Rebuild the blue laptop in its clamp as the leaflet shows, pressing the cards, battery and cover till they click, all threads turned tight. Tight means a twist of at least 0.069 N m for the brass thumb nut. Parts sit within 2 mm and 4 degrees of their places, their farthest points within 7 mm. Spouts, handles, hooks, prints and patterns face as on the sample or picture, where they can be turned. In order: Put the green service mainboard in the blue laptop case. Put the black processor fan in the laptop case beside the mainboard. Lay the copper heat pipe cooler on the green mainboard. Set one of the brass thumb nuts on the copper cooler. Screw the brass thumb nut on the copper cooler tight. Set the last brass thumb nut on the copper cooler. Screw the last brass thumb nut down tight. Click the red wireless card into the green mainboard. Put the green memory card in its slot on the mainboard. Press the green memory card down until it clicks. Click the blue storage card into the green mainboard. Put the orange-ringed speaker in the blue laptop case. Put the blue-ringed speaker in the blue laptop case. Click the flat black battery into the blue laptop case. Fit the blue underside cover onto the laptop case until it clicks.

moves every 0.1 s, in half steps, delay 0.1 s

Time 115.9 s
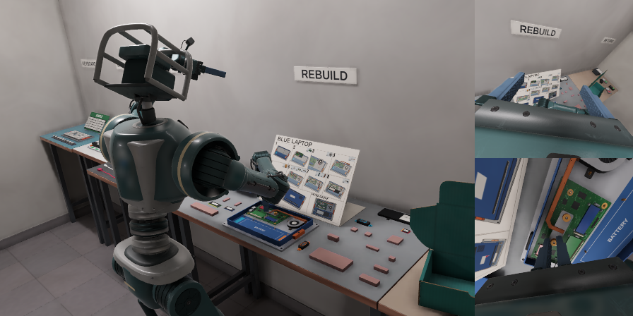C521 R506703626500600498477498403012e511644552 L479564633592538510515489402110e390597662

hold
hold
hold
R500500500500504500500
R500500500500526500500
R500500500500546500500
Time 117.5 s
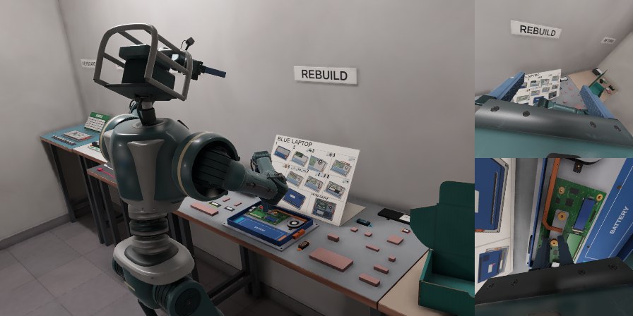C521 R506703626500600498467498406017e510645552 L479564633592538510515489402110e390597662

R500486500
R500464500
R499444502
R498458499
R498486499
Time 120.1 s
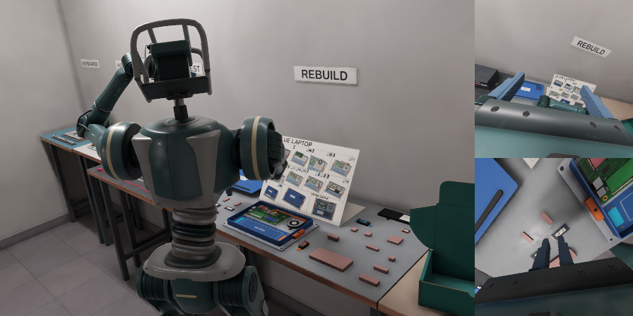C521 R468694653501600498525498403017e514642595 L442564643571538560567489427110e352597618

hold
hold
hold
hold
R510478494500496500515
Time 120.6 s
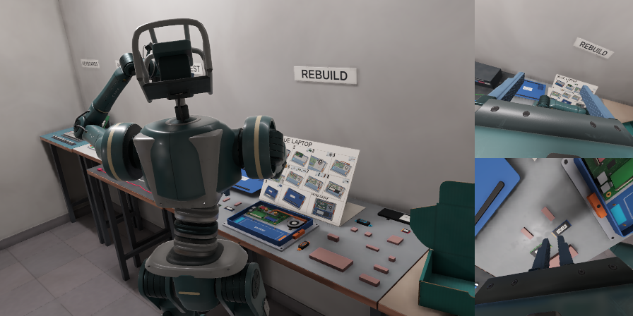C521 R467694653501600498527498404017e514642597 L440564643570538561569489428110e351597616

R526458484501492498500
R562460461503482495500
R593480439502472492500e613502471
R612494426502466492500e629498457
R615500425502462492500
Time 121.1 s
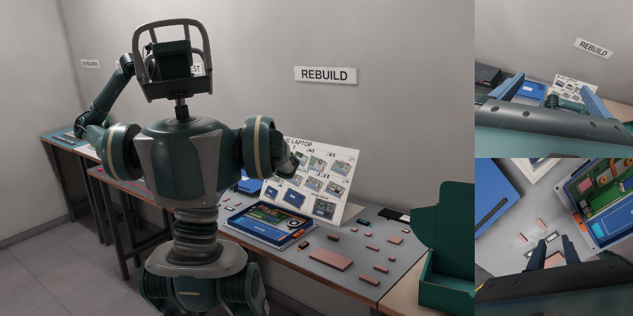C521 R478687646504600501539499408032e529642593 L440564643570538561569489428110e351597616

R612502426504462493500
R612504426504460493500
R614502427504460491500
R614502427506458492500
R612502428508458493500
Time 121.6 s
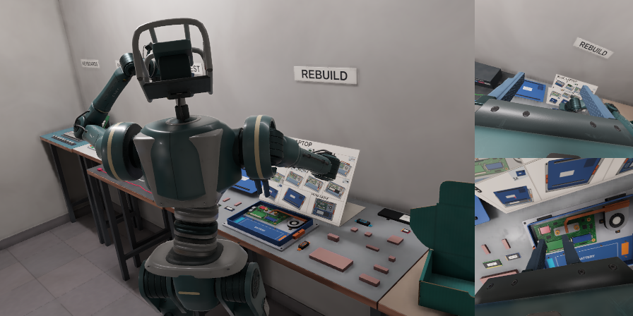C521 R509686627510599508568499427032e560640574 L441564643570538561569489428110e351597616

R611502430507458495500
R612500428507458495500
R611500430509458495500
R611500430509456495500
R613500429511456496500
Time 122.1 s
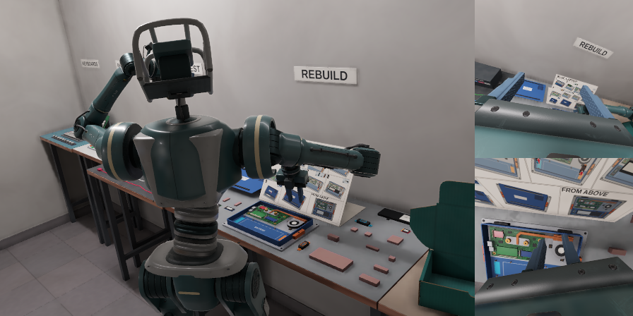C521 R538687608510598520591499458032e582624541 L441564643570538561569489428110e351597616

R612500428511456496500
R609500429510458498500
R604500435511460501500
R597500443511462501500e477418439
R592500454509466500500e480446459
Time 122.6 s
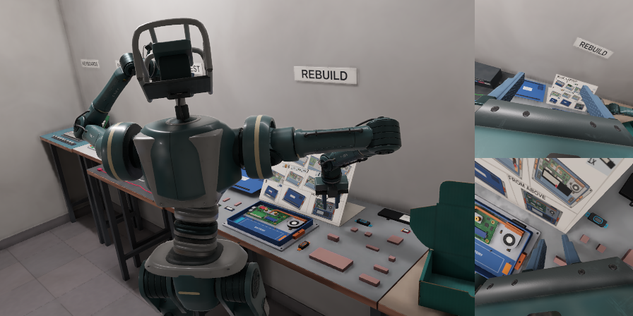C521 R567687589501595531600500497032e583594511 L440564643570538561569489428110e351597616

R587498469509470500500e487468478
R583498476509470500500
R589500482506470501500
R597500485508468502500
R600502487507466504500
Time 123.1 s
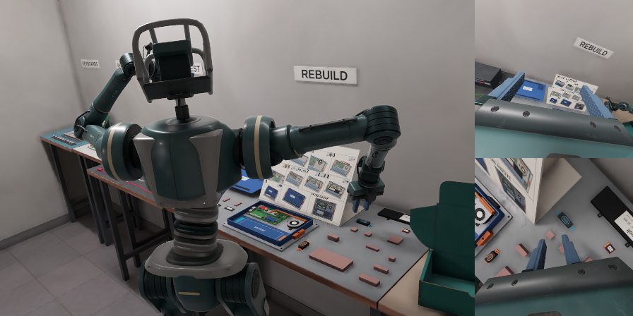C521 R591686579491593536597500525032e580587504 L440564643570538561569489428110e351597616

R607500486507466504500
R612504486509464504500
R597526490510466503500
R578550492508470502500
R555564492504476502500
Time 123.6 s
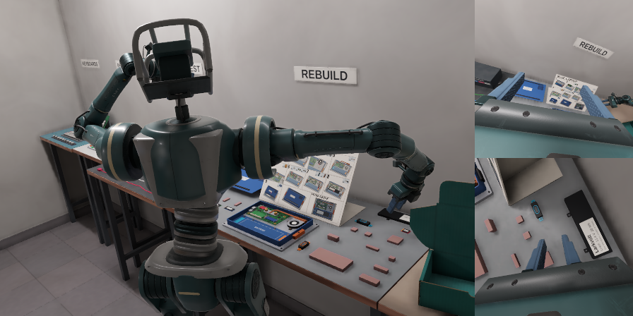C521 R618688576475589538585501553032e584600512 L441564643570538561569489428110e351597616

R528566494502484501500
R508556497501492498500
R501530498
hold
hold
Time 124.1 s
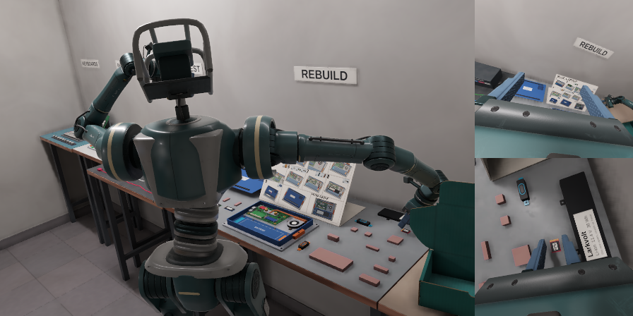C521 R624702575469588537577501564032e585613525 L441564643570538561569489428110e351597616

hold
hold
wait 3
R498508499
R497514496500498500500
R499518497
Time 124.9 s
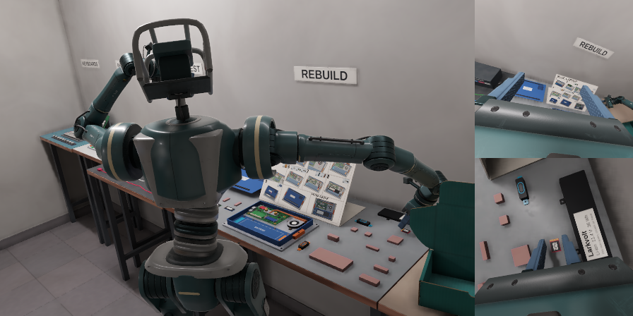C521 R624703575469588537577500564032e585613525 L441564643570538561569489428110e351597616

R500518500
R499514502
R500510500
hold
hold
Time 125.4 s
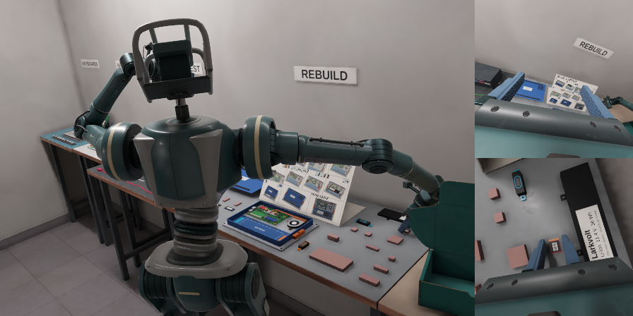C521 R624706574469588537577500564032e585616527 L441564643570538561569489428110e351597616

hold
R500502500
R500504500
hold
hold
R500504500500500500478
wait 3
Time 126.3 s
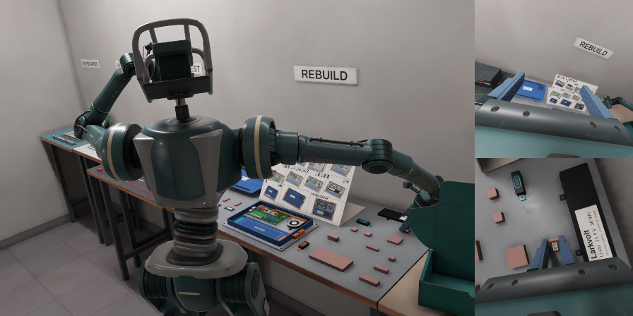C521 R624706574470588537577499564020e585616527 L440564643570538561569489428110e351597616

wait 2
R498478499
R496448500
R481414502500498500500
R457404506
R423430511
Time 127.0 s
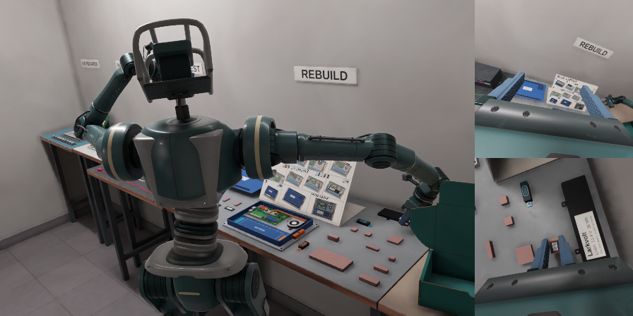C521 R622697575469588536576500564020e585608521 L441564643570538561569489428110e351597616

R391466513499498502500
R374490516e485462450
R371498517
R370500518501498503500
R371500521
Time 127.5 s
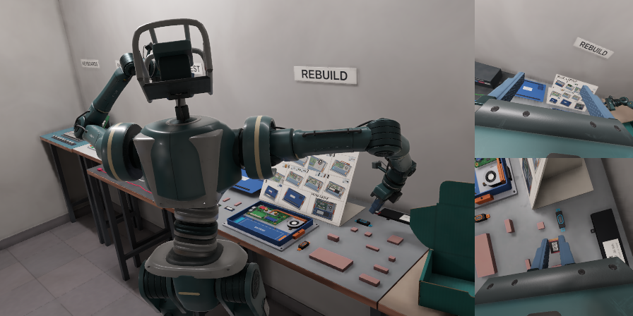C521 R596687578469588536576500565019e582595506 L441564643570538561569489428110e351597617

R376500534
R382500549500496500500
R388500565
R393500572
R396500576501500503500
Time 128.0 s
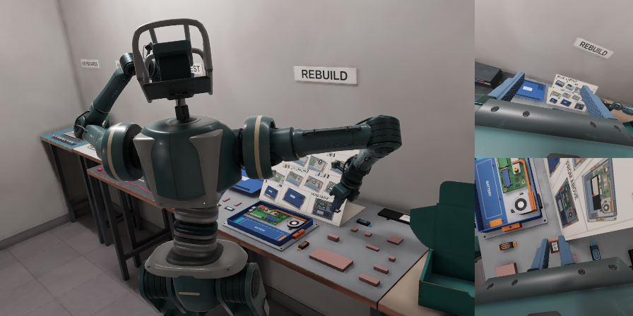C521 R564687589469588535574500567019e583595509 L441564643570538561569489428110e351597616

R396500576
R397500576500498500500
R397500576e499574587
R398500575500498500500e491570596
R397498576
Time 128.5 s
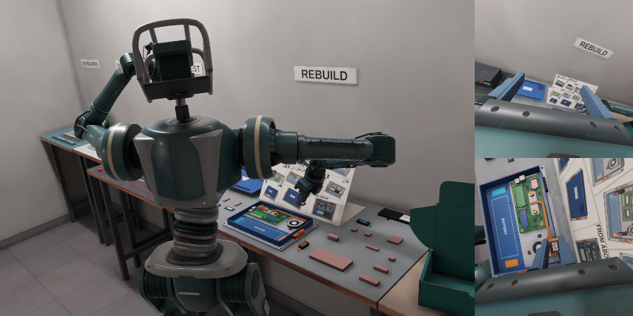C521 R536688610468588535573500568019e585613528 L441564643570538561569489428110e351597616

R397500576
R398502575500500500500
R400516571501498498500
R411534563
R442550540
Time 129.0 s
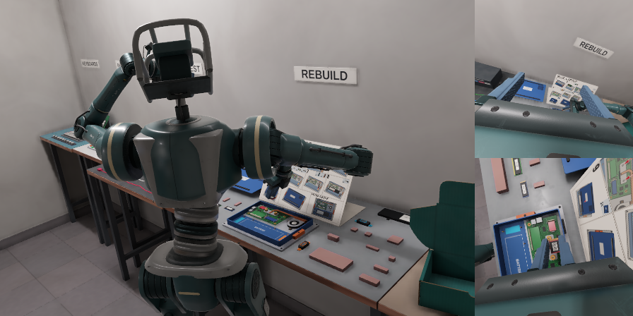C521 R509689630467588534573500569019e576631556 L441564643570538561569489428110e351597616

R476554517e476524522
R495536502
R501514498
hold
hold
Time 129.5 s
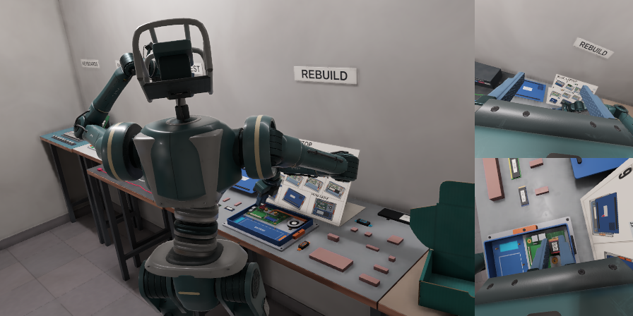C521 R501699636468588534572500569019e570637563 L441564643570538561569489428110e351597616

hold
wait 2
R504502506504500502500
R506506510505502503500
R505508507
R501506503503500499500
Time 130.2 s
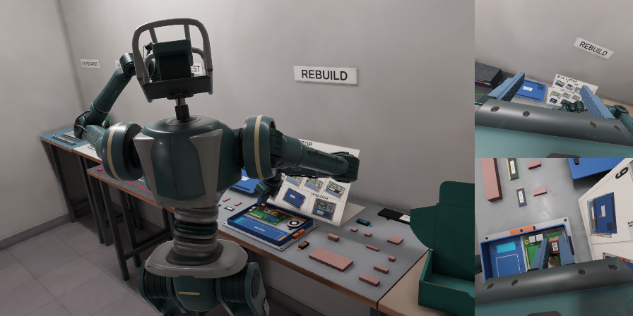C521 R502700637467587537573499569019e570637562 L441564643570538561569489428110e351597616

R500508500
R500510500500500500500
R502520496498500499500
R503528495496500498500
R504536491496502496500
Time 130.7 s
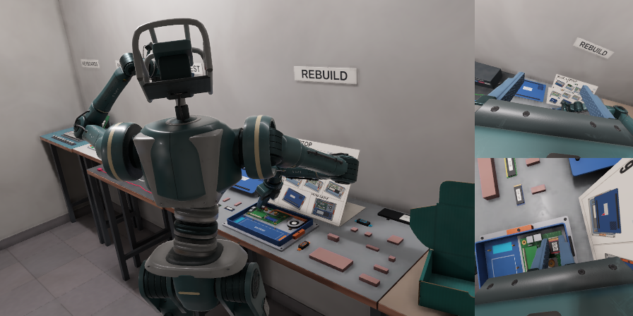C521 R502702637467587537573498569020e569638562 L440564643570538561569489428110e351597616

R505546489491502496500
R506548487
R505542489
R504524496496500498500
R503504499500500500500
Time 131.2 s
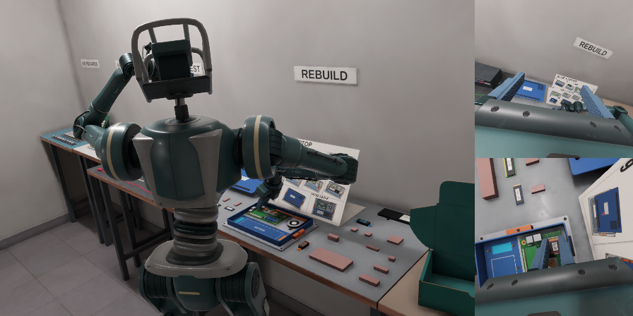C521 R502702637467587537573499568020e569639562 L440564643570538561569489428110e350597616

R502500501
hold
hold
hold
R500500500500500500510
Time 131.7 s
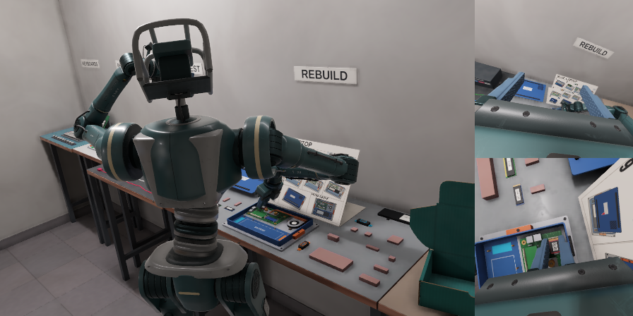C521 R502702637467587537573499568020e569639562 L440564643570538561569489428110e351597616

R500500500500500500504
R500498500
R500494500
R500486500
R500462500
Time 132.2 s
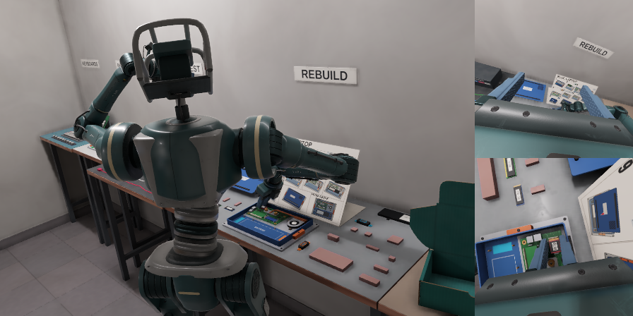C521 R502701637467587537573499568024e569639562 L441564643570538561569489428110e351597616

R500442500
R499456497
hold
R500500500
hold
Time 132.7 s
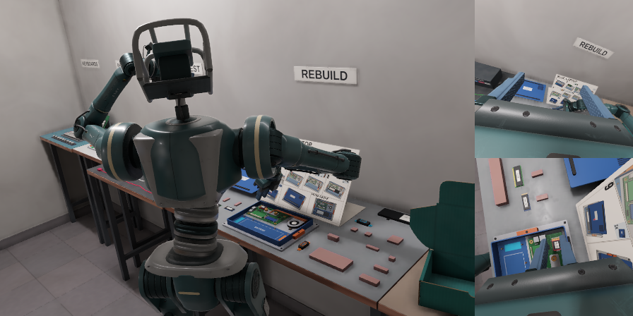C521 R502693636467587537573499568024e571635562 L441564643570538561569489428110e351597616

hold
hold
B500501497
B499504488
B497508474
B496512460
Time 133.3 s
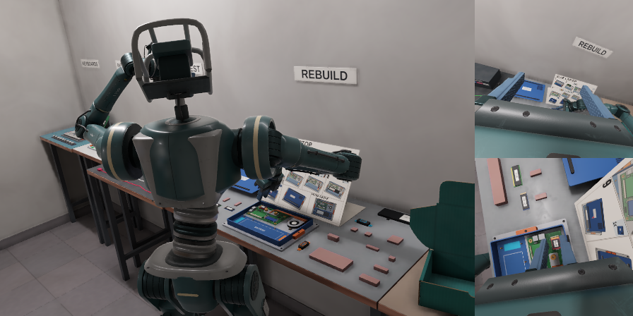C521 R504693635468587537575499567024e571635560 L442564643571538559567489427110e351597618

B496515449
B495519439
B494521431
B494523426
B494523424
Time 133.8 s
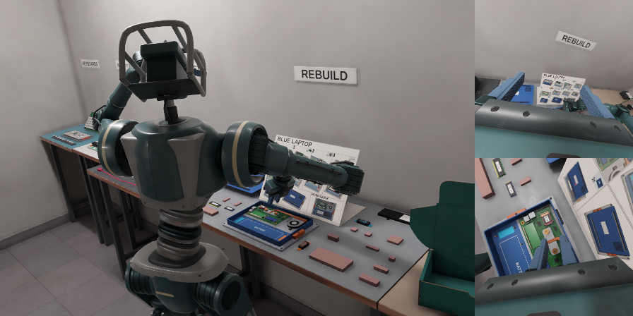C521 R515693621477587544587499549024e566635536 L457564642582538543550489414110e361597635

B494523424
B495522426
B495521431
B495518439
B496515449
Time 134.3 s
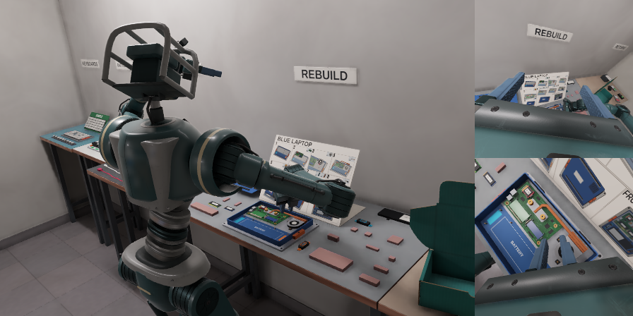C521 R525693601489587548597499524024e551635505 L474564637591538519525489404110e381597656

B497512461
B498508474
B499503488
hold
hold
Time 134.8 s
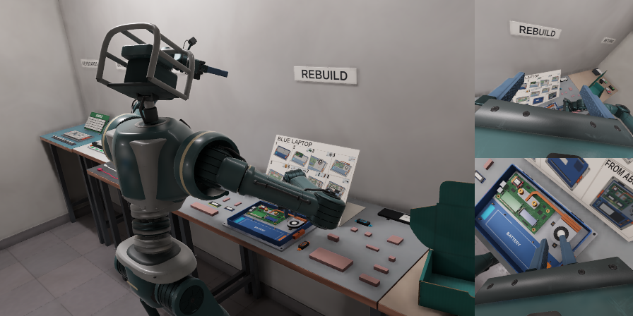C521 R528693592494587549599499514024e541635492 L481564633592538510515489402110e392597663

hold
hold
R501474494502498501500 L495526506502502501460
R503452481502494501500 L489556513501506503460
R509452442506486501500 L480590522504514506460
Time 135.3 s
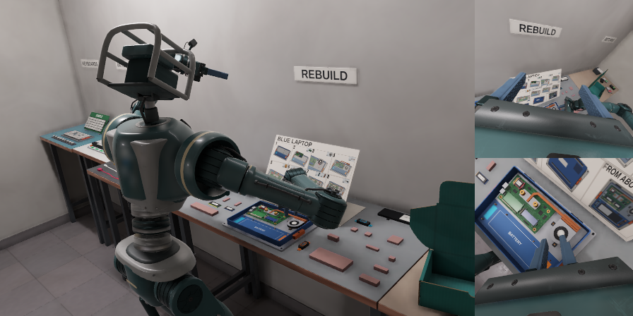C521 R528689591493586550599499515024e541635491 L480568634592538509514489402101e390598663

R515466402512478504500 L475612528506522510460
R518484377513472504500 L473626527507526512460
R518494373513470504500 L474626525509528513460
R519500371513470506500 L472628529509528513464
R518500377513472506500 L472630529509530513500
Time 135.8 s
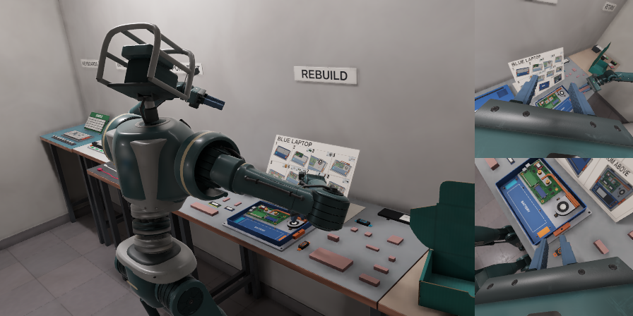C521 R532683564479581555593499536024e537620464 L474598641588547492493496400056e366613657

R516500401509480504500 L472630529510530516500
R513500428505490503500 L471630531510530516500
R507502463 L471628531510532516500
R502502487 L470630530511532514500
L471628528511532514500
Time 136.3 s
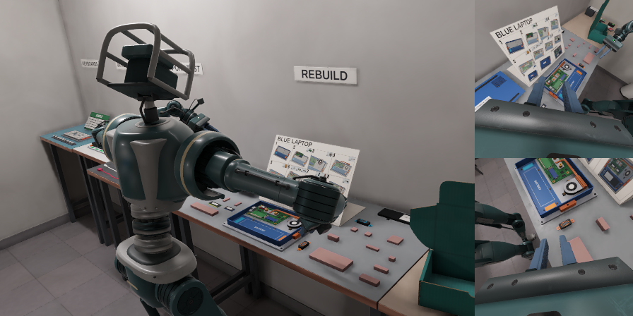C521 R535683544470577557588499547024e529607450 L466632648576559473466501406033e352614650

R500500500 L470628530510532516500e517536502
L470630530510532516500e522538504
L470628530511530514500e526544502
L470628530511528514500
L470628530511528514500
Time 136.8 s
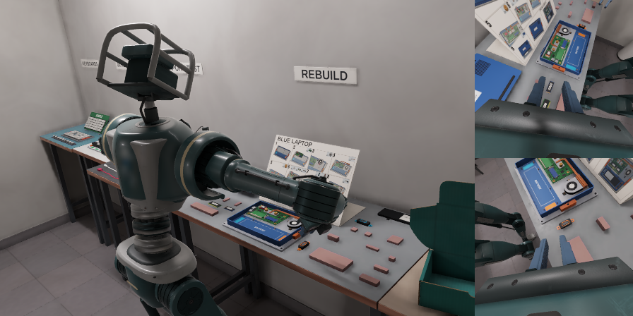C521 R535683544470577557588500547024e529607450 L458666656558571459440502420033e356623650

L475628528511528514500
L480624523510526512500
L486604515507518508500
L492576507504508504500
L497540501
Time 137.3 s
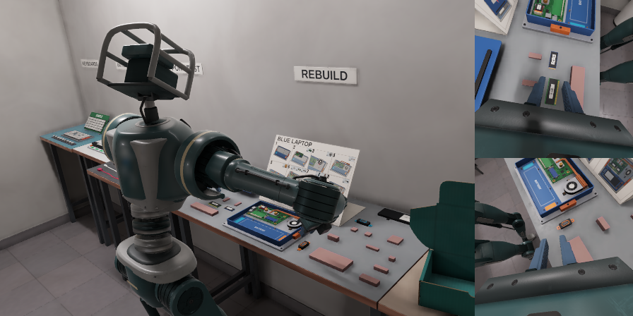C521 R535683544470577556588500547024e529607450 L452697661541578453425500434033e366637649

L500512500
hold
hold
hold
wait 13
L494518499499498502500
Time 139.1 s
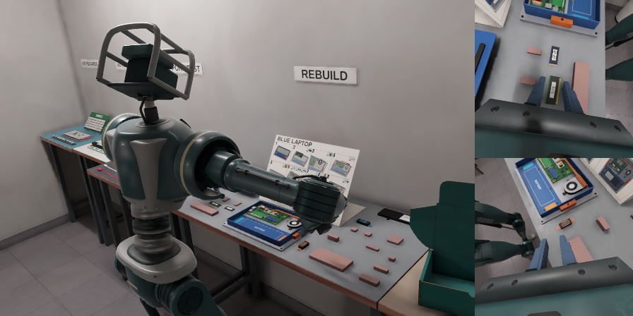C521 R535683544470577557588500547024e529607450 L452700661541579454425501434033e368639649

L489532499499496502500
L492532498
L496522500
L498514499
L500510500
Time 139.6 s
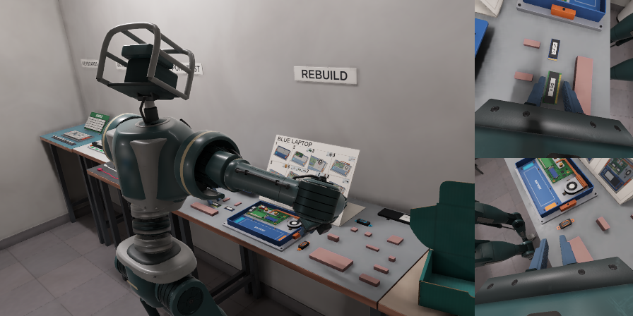C521 R535683544470577557588500547024e529607450 L450706661541579454426500433033e368640648

hold
hold
hold
L500504500500500500485
hold
hold
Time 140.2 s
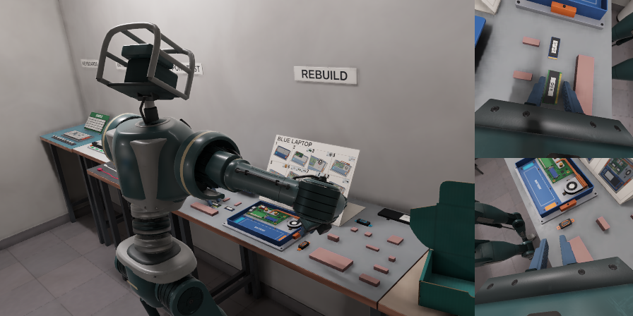C521 R535683544470577557588500547024e529607450 L450707661541579454426499433030e368641647

hold
hold
hold
L502478501
L507450499
L524422483
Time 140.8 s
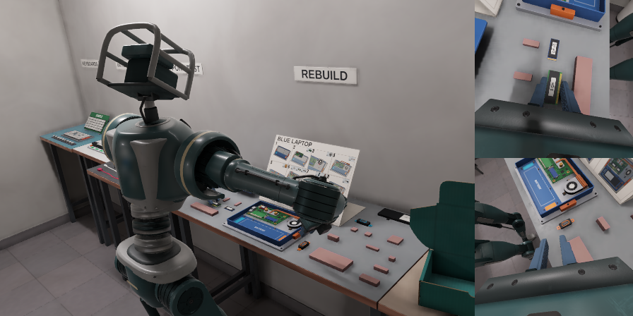C521 R535683544470577556588500547024e529607450 L450704661541579454426500433027e367640648

L545416462
L570444441
L588480425499498502500
L596498418
L598500419
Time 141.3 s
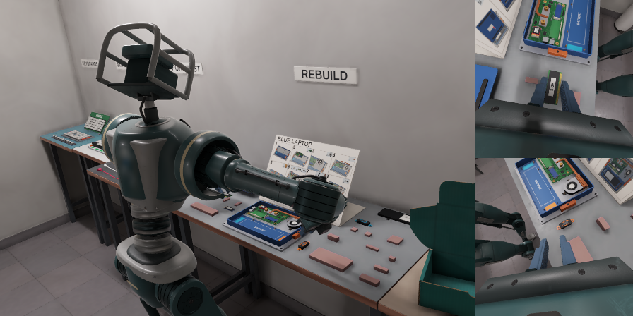C521 R535683544470577556588500547024e529607450 L467691648540580455426499432027e372639650

L596500418
L596502418
L595510422
L587522427500498500500
L560538451
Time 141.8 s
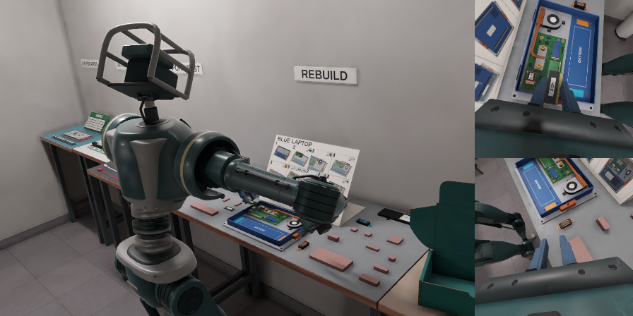C521 R535683544470577556588500547024e529607450 L490692628540580455426499432027e393648648

L527548478
L507536495
hold
hold
hold
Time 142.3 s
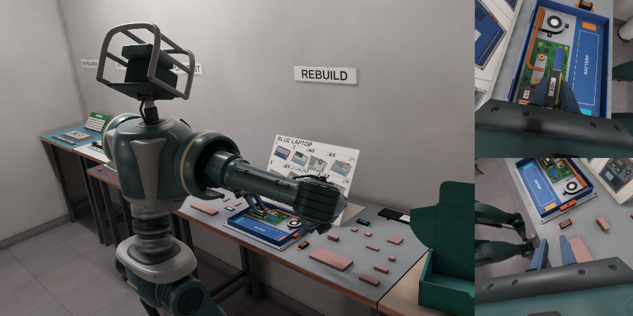C521 R535683544470577557588500547024e529607450 L498700621541580455427499432027e401653644

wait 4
L498502499
L495506497500502500500
L495510497
L498510499499500502500
L500506500
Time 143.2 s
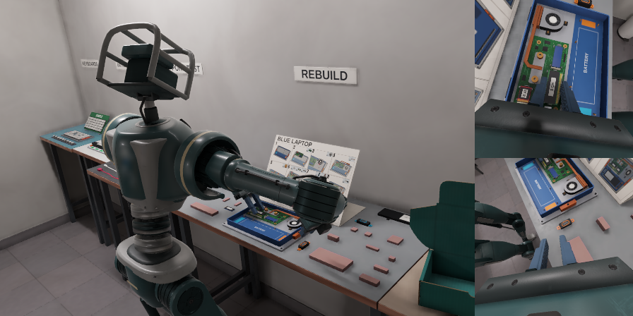C521 R535683544470577557588500547024e529607450 L497701621540580455426499432027e401653644

hold
hold
L500502500500500500510
L500502500500500500504
hold
hold
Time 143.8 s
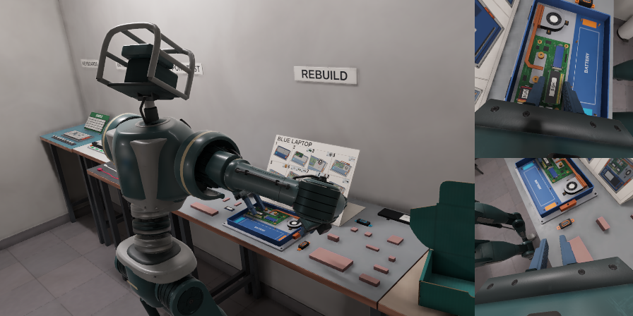C521 R535683544470577557588500547024e529607450 L497702621540580455427498432034e401653643

L502496501
L502488501
L494486495
L481492479501500498500
L478504476503500499500
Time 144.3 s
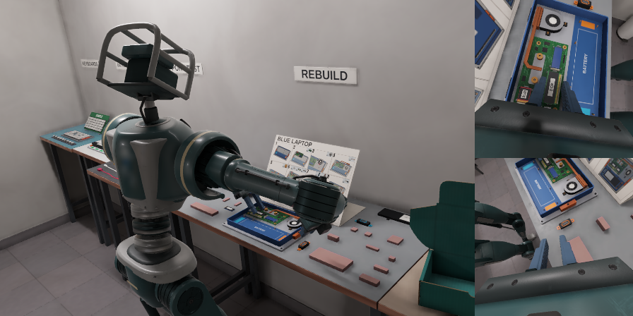C521 R535683544470577557588500547024e529607450 L497700620540580455427498432031e400652644

L487510487
L495518497501500503500
L494528499499500506500
L490538497499500511500
L487546496500502513500
